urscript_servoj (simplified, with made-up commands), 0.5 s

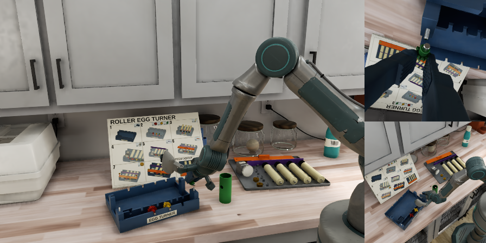R joints -34 40 116 63 -35 -26, 617 248 119, 76 -10 -64, 15 99 2, 14. Torso joints 416. Base. Camera -284 816 648, 83 -50 -26, -52 -85 -2
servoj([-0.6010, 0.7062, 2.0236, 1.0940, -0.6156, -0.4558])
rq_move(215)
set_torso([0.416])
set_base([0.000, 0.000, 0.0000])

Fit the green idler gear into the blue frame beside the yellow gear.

servoj([-0.7072, 0.8068, 1.9405, 1.1238, -0.6410, -0.4679])
rq_move(254)
